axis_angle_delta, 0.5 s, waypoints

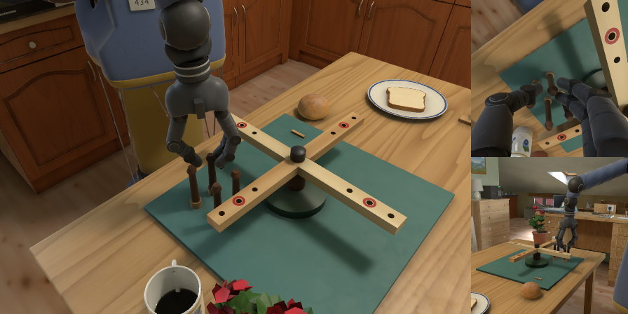R 644 -52 116, 4 5 -100, 20 98 5, 23, tips 0 -23 176, 15 22 178, -15 22 178. Camera 1164 -198 577, -70 28 -65, 39 92 -2

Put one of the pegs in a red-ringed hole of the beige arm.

position: 0.0 0.1 -1.6; rotation: 0.48 -0.80 0.37 0.2; gripper: 2.3; thumb: 0.0 0.0 0.0; index: 0.0 0.0 0.0; middle: 0.0 0.0 0.0
